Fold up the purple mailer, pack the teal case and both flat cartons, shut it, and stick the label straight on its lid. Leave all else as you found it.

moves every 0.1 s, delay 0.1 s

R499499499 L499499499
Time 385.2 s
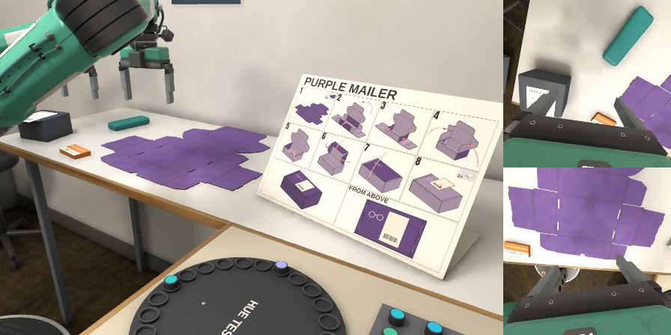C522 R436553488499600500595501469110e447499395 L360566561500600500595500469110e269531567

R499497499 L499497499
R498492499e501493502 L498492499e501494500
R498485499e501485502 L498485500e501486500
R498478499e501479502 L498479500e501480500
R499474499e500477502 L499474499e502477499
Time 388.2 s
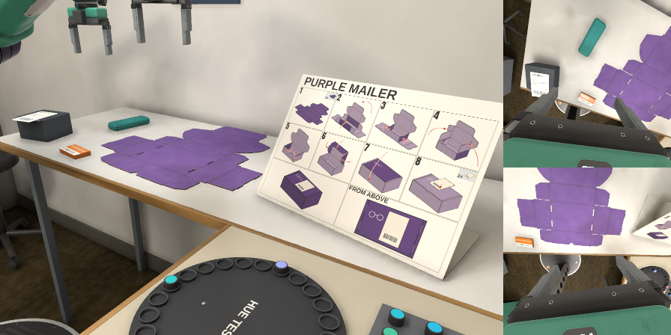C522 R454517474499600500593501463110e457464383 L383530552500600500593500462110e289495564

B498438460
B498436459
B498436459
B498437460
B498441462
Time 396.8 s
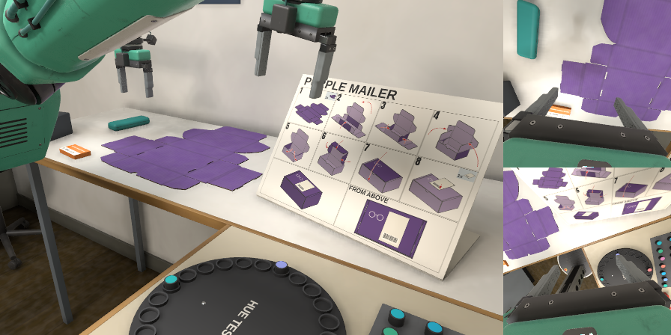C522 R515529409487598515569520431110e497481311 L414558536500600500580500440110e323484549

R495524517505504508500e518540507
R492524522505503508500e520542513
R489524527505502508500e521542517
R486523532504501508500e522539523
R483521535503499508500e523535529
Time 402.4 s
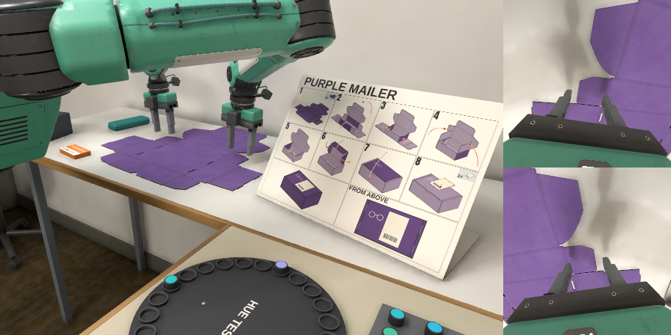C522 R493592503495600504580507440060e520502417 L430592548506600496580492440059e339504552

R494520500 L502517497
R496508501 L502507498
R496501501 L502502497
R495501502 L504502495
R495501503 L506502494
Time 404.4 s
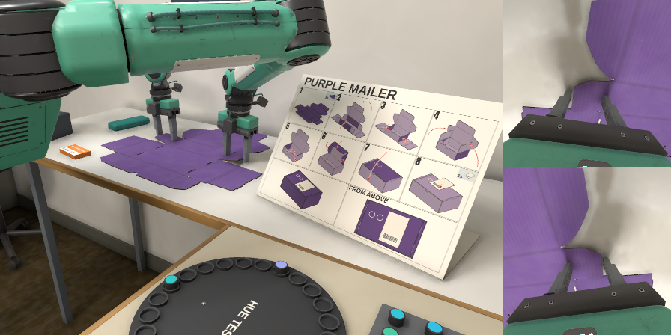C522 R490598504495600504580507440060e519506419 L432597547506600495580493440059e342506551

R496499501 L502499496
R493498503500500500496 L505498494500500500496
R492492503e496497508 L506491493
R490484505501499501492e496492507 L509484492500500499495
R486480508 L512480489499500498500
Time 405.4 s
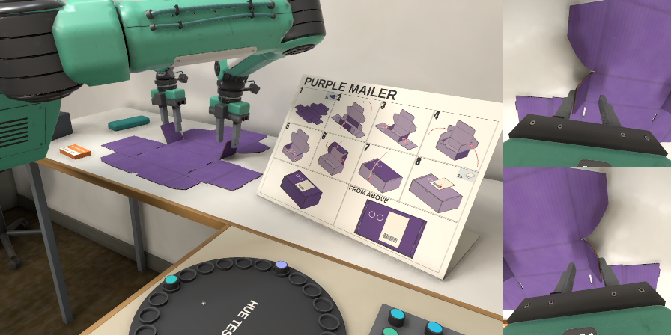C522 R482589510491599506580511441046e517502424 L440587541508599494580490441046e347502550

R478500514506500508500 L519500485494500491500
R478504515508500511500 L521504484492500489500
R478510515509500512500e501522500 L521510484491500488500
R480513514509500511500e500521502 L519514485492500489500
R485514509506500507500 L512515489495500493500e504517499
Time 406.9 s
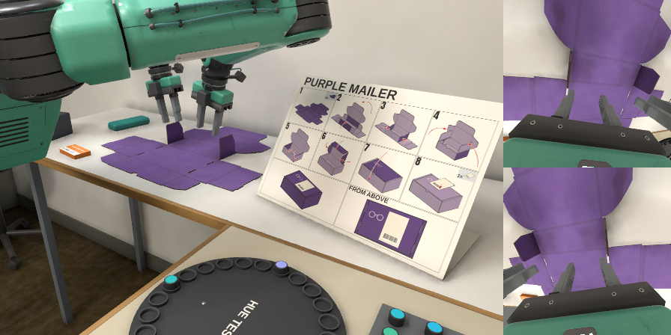C522 R468579503484598513579521442052e520497415 L436577526518598488578479441051e338497551

R493514454497500497503 L457514478502500504504
R492518454497500496500 L458517479502500505500
R492518454497500496503 L459518478503500505503
R492519453497500496500e505504486 L458519478503500504500
R493519454497500497500e504503487 L460518479502500504500
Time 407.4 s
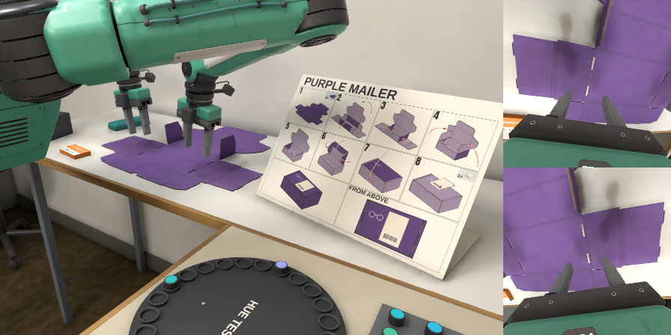C522 R464587479490599508580513441058e524497405 L414586515511599493579487441058e327498552

R493516460497500497500e504505489 L463517481502500504500
R495513468e503507490 L470514485502500503500
R497508481498500498500 L483508491
R499502492499500499503 L494502496
R499499499 L499499499
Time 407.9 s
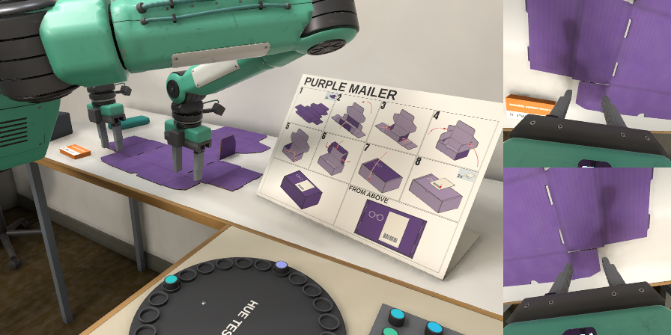C522 R462593463494600504580507440058e525499401 L400592508506600496580492441058e322501552

hold
hold
hold
R499508498 L500509498
R499516498 L501517497e511507501
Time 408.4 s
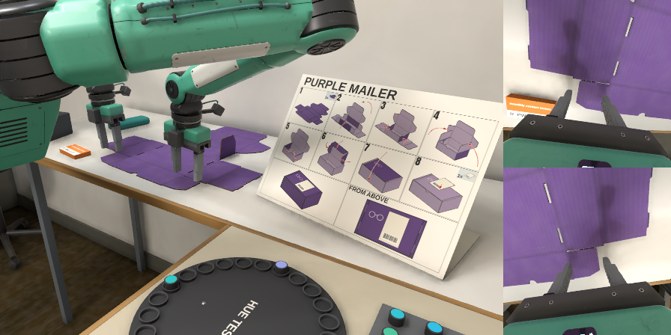C522 R461594463494600504580507440061e525499401 L400592508506600496580492441058e322501552

R499515499 L502516496e512506501
R498507500 L502507497e509504500
R496502501 L502502497e506503500
R494501502 L504501496e506505500
R493501503 L505501495e506505500
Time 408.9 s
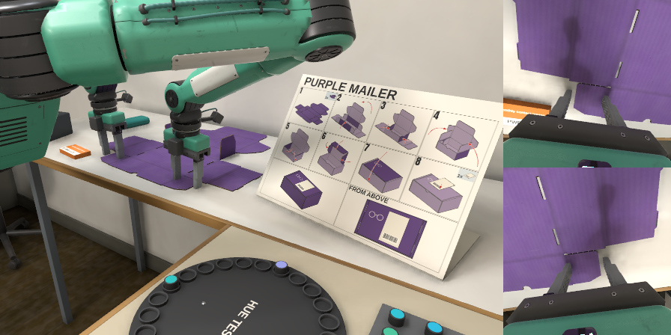C522 R461598463495600504580506441061e525502403 L401597507505600496580494440059e325502552

R494500504 L506500495
R496495503 L504495496
R497489502 L503489497
R495483502 L504483496
R493481503 L505482494
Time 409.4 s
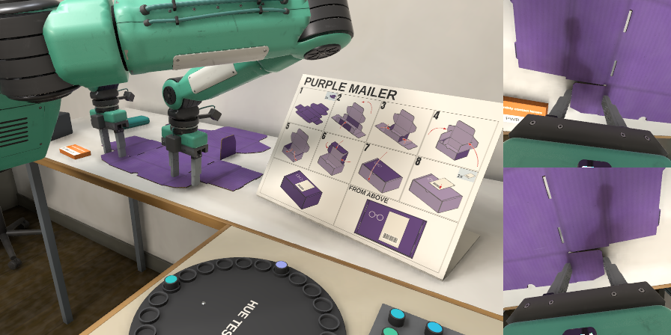C522 R460596464495600503580506440062e524501405 L402595506505600496580494441059e327502552

R491483504 L507483493
R492488505 L507487494
R498499500 L500499499
R505512495 L493512504
R506519494e503510493 L492519505e492510501
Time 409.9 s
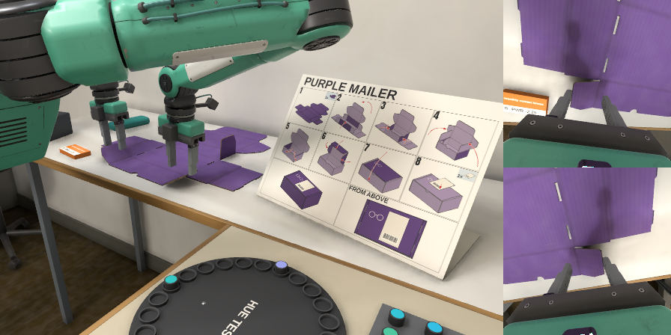C522 R458591464495600503580506440061e524498405 L403590505505600496580493440058e328499552

R504517496 L494518503
R501510498 L497510501
R500504499 L498504499500500500500
hold
L500499499
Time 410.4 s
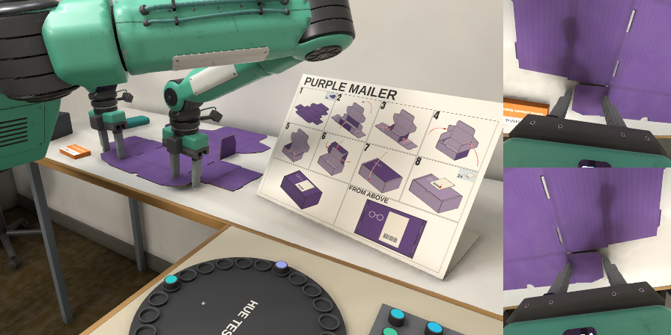C522 R460598463494600504580507440061e525502403 L401597506506600495580492440058e326503552

hold
R497499501 L503499497
R494497503500500500496 L506498494500500500497
R493491504 L507492494
R491484505501500500491 L508484493
R487481508502500502500 L512481490499500497495
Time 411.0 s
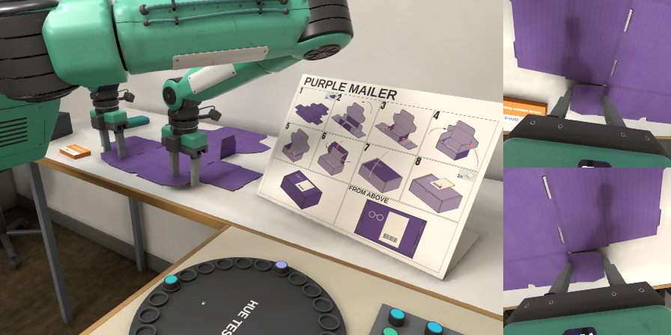C522 R459596464495600503580506440059e524501405 L402596506504600496580495440057e328502552

R483483510502500503494 L515482487498500496490
R483487511502500504500 L517487487497500496500
R484489511503500503500 L516489488497500496500e510497499
R483492511504500504500e496498510 L516492487497500496500e510498500
R481496512504500506494 L517495486496500494494e508504500
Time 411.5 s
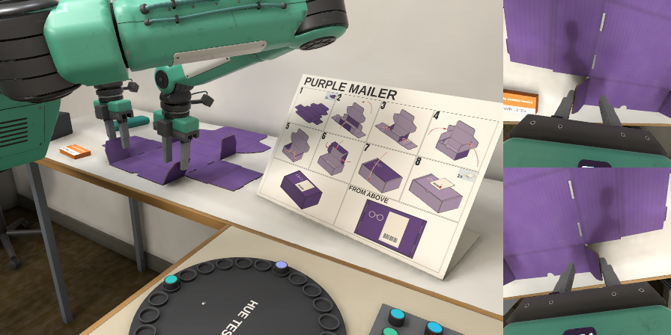C522 R453588469492600506579510440048e523498409 L409588501508599494580490441048e332499552

R479500514506500508500 L520500485494500491500e504512501
R478504515508500510500 L521505484492500489500e500516502
R478510515509500512500 L521510484492500488500e499522502
R480515513508500512500 L519514485492500489500e498525502
R486515509505500507500 L513515489495500493500
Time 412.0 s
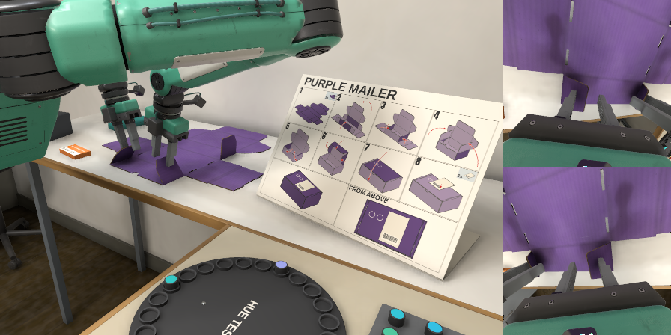C522 R443589476478596517577528442043e522503411 L419589493523596483577471443042e335504552

R492509505 L506509494
R499492500499500498500 L499492499501500501500
R503475496497500496500 L495475502503500504500
R506465493497500494500 L493465503504500505500
R506467492496500494500e498472499 L493466506504500506500e500472498
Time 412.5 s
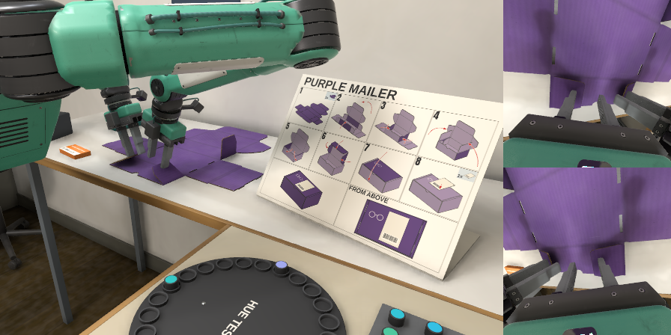C522 R440589479474595519576532443042e522505412 L422588491526595480576467444042e336506552

R506476492497500494500 L499475522500501509500
R505486491497500494497 L507483538495502512497
R506493489498500494500 L511489547492502513500
R507495488498500494500 L511491548491502513496
R507496487498500494500 L513494546492502513500
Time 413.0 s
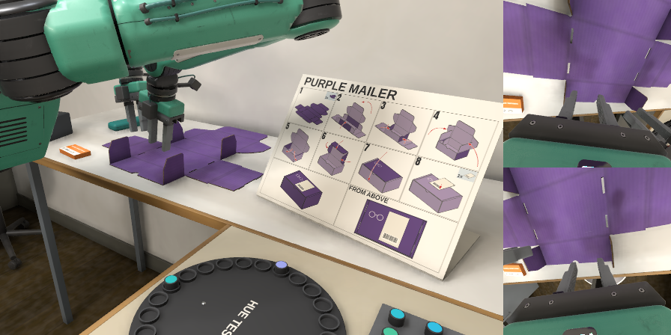C522 R443578474485598514578521441039e521494412 L423576505509597477579479442039e336498551

R507498487498500494497 L515497545493502513500e527507498
R508501488498501494500 L518500545493502513500e535508496
R508502488498501494500 L520504545493502513500e543511493
R508503488498500494500 L521507543493502512500e549515490
R507503489498500494500 L521509542493501512496e555519486
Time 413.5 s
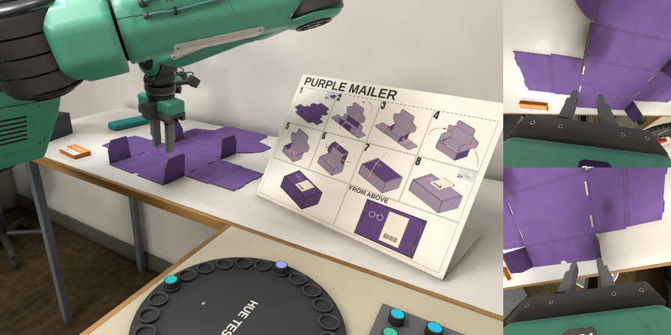C522 R447578468495599510580510440036e521491411 L433576529485592464581490442038e350502550

R507502490498500494500 L520508539494501512500
R506502490498500495497 L518508535495502511500
R505502492499500496500 L513506526496502508500
L506503512
L500501503501500501500
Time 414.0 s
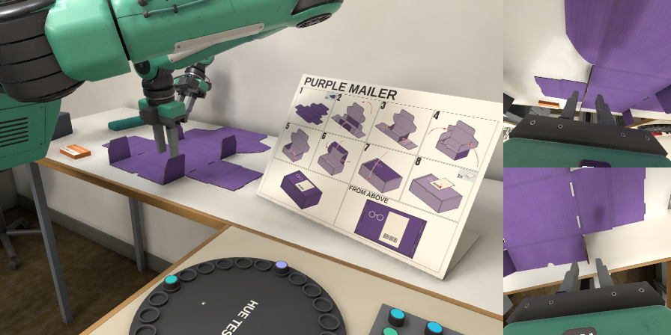C522 R451580463504600507580501440033e520489411 L443580548467582453580498440034e376512540

hold
hold
hold
hold
hold
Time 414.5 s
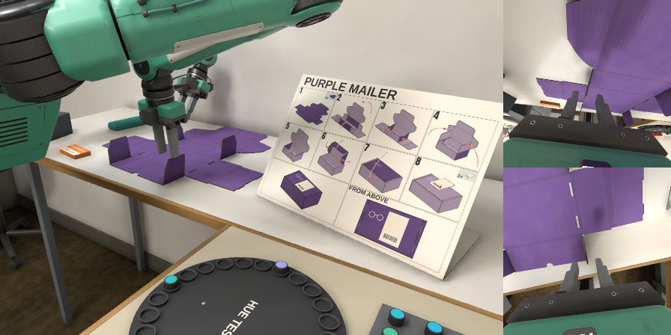C522 R451580463505600507580500440033e520489411 L444580549466582454580499440034e378513539

R500513501505500496500e498505508 L495510494
R502527504510500492487 L492521489500500500486
R501530506513500490500 L492525487
R500523508513500490480 L494520488500500500482
R499512505513500491500 L497511491
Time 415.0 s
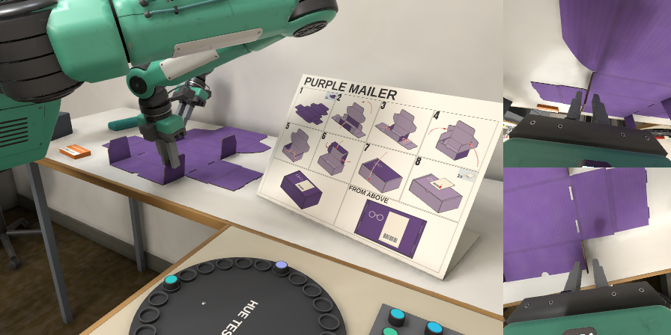C522 R452588465514597518580500440020e519494416 L442587546466582454580500440020e376516540

R499503503513500492500e493509514
R499499501509500494500
L499499499
hold
R499499500500500500488 L499499499500500500488
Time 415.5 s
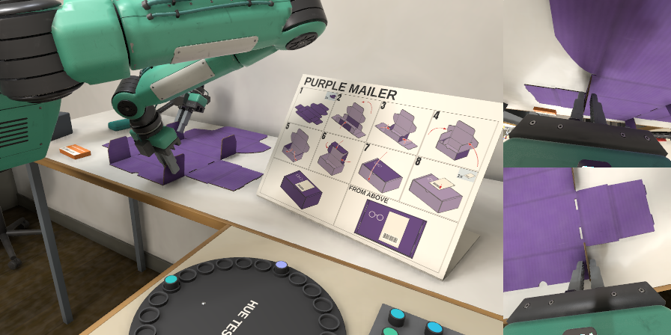C522 R452592467525591534580500440012e517499423 L441590544466582454580500440012e375518541

L499499499
R499499499
hold
R500499499498501501500 L498499499501500499500
R501497500493501504500 L497497498507500496500e491489506
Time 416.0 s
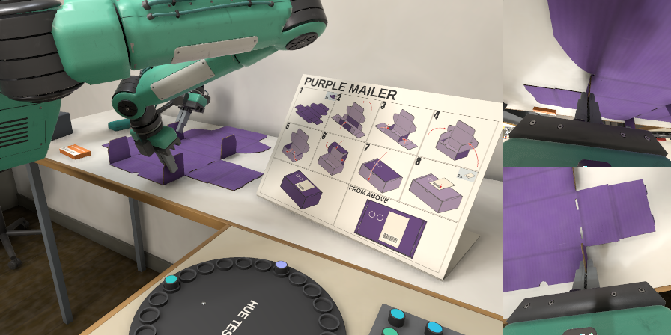C522 R452592467525591534580500441002e517499423 L441590544466582454580500440002e375518541

R502495501488501507500 L496495497513500492500
R502494502486501510500 L495494495516500489500
R502493503485501511500 L494494495516500489500
R503493504485501510500 L494495495516500489500e475476508
R504494505485501510500 L494495494516500489500e477476506
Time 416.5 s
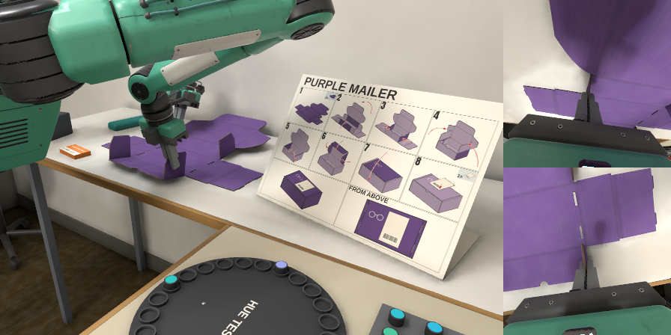C522 R453589468512598516581500441002e519494417 L440588542479593471580500440002e363508546

R504495505485501510500 L494495493516501489500e478481505
R504495506486502510500 L494496493516501489500e479484504
R506495510492502506500 L494497493516501489500
R510495515 L493498492515501489500
R513497519 L493499490515501489500
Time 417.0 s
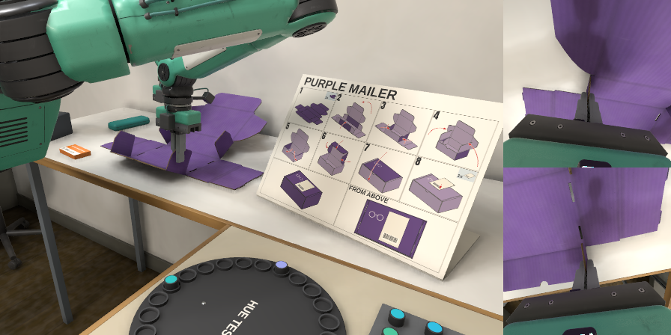C522 R455587471494600492581500441002e519494415 L437585539500600500581500441002e351497549

R514499522 L493501488514502490500
R514502524503503498500e497500507 L494502486513503491500
R513505524 L495503486513504491500
R512509523 L494504485513504491500e499499500
R512515521 L495505486513503491500e502503500
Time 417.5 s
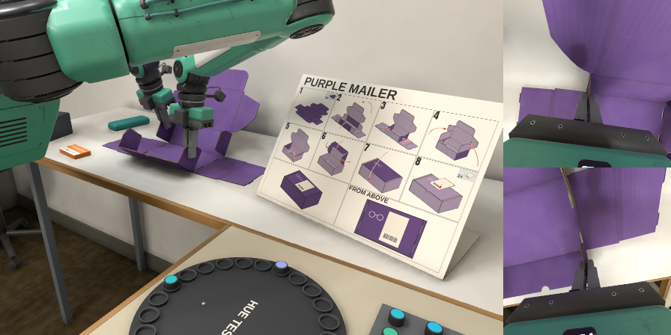C522 R462587479493599489582500443004e519494417 L434584537520594529582500442002e344492549

R511521519 L496505487513503491500e505508500
R509525515 L496505487513503491500e505512501
R503524506 L496506488513503491500
R497522498 L495506488514503491500
R495519495 L496507489513502491500
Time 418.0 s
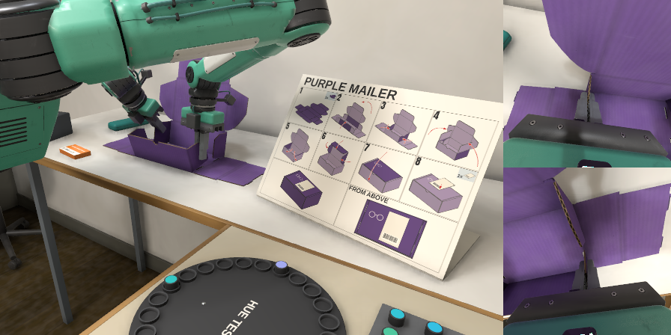C522 R467592487493599492581501441003e518498420 L431586532538576552581500441002e345496550

R496519495 L497507491512501491500e507528501
L497509493512501492500e501537502
Re500509502 L498510494510501493500e497540501
L498510495507501495500e498531500
L498511495506501496500
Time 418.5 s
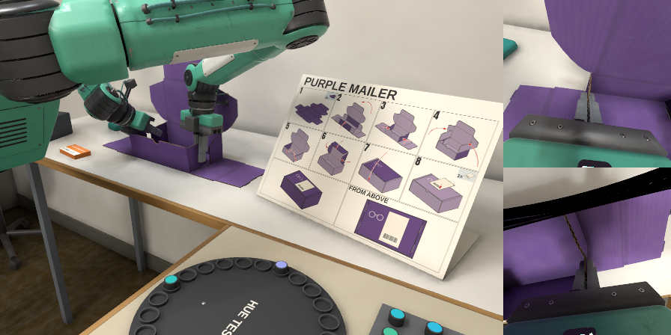C522 R466593486493599492580500441002e518499420 L430587530549558565580500440002e346510551

hold
hold
hold
hold
R498509497 L499506496
R498503499 L499502498
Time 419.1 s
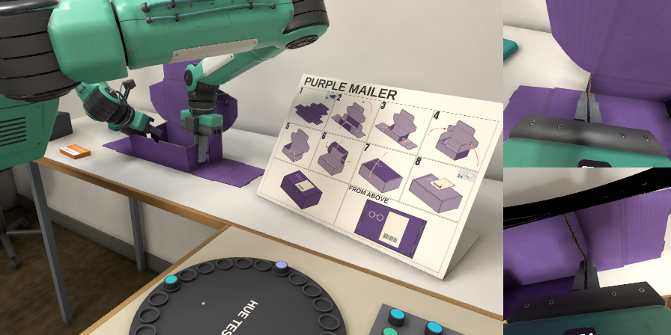C522 R466593486493599492580500441002e518499421 L430587529549557566580499441002e345511551

R494502503500501499500 L495501502
R489502507499501500500 L489501506
R483503512497501501500 L484502510e480507502
R480503514497501502500e488504523 L482503512e473513503
R481503513497501501500 L483503512e472513502
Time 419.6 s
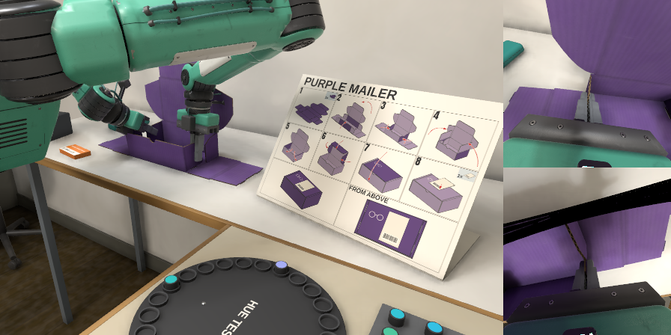C522 R462594489492599490581500441002e516500424 L425586532550556566580500440002e340512552

R484503511498501501500 L486503510e479509501
R490505507 L492507505e493507500
R495508503 L497511502
R497508502 L500511501
hold
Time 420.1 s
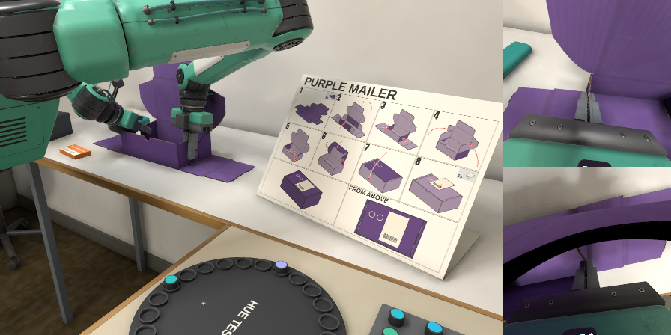C522 R458594493490599487581500442002e513500430 L421587535550556566580499440002e331513552

hold
R497504502500502499522
R497499502
R498486500
R500471499
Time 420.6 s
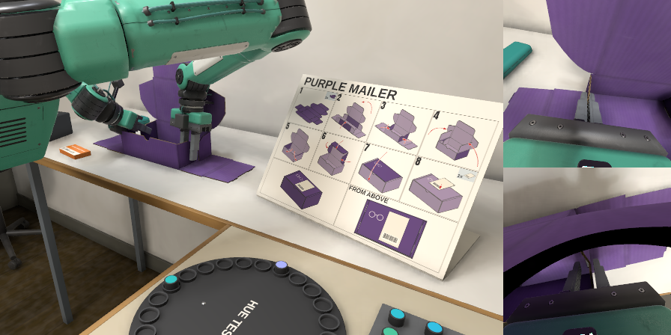C522 R457594493491599486581499441024e512501431 L421587535550556566580499440002e330513552

R502465498
R503466496502501500500
R507471484507499500500e513481471
R511478470513498500491e521482452
R518485463516497500500
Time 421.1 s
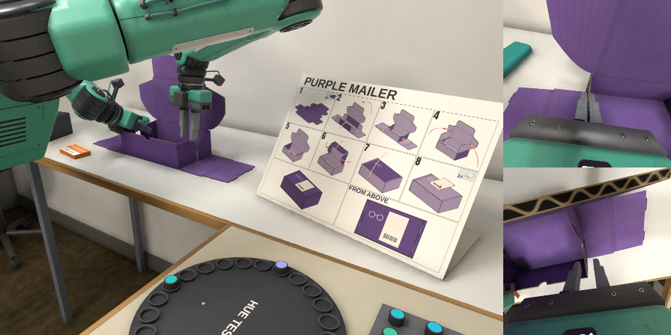C522 R459577489491599494581503441024e515492423 L421587535550556566580499440002e331513552

R522491462517497500493 L500510501503500498500
R526498465516497500500 L499510501501500495500
R528503467516497500492 L498510502500500492500
R530506469517497500500e511518421 L497510503499499490500
R530506469517497500500 L497510503498499490500
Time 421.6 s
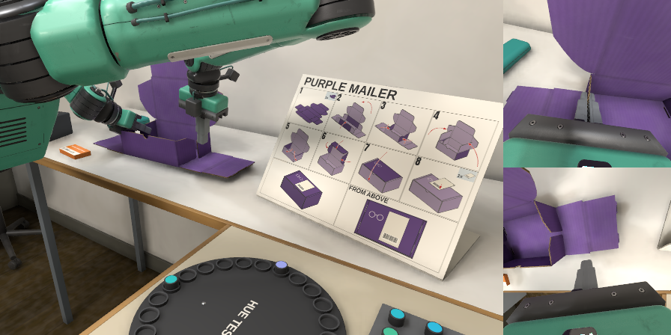C522 R472575470491597523584520449000e526493387 L420587535553555564579493439002e328514552

R530508469517497499500 L497510503498499490500
R527513472516497499500 L497510502499499491500
R520525481516497500500
R512534494516498500500 L499510501502498497500
R503535512514498500500
